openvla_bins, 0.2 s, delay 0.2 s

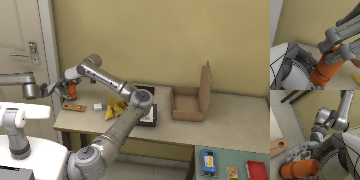R -347 -32 1739, -16 39 91, -97 10 -21, 35, tips 14 25 134, 26 77 136, 7 75 135, -11 47 60. L -359 25 1792, 83 46 30, -8 65 -76, 34, tips 14 -25 134, 27 -75 135, 7 -75 135, -11 -47 60. Base. Camera 1241, 6 -76 -65

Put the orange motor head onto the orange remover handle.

128 129 129 128 128 128 49 128 128 128 128 128 128 128 128 128 128 128 128 128 128 128 128 128 128 47 128 128 128 128 128 128 128 128 128 128 128 128 128 128 128
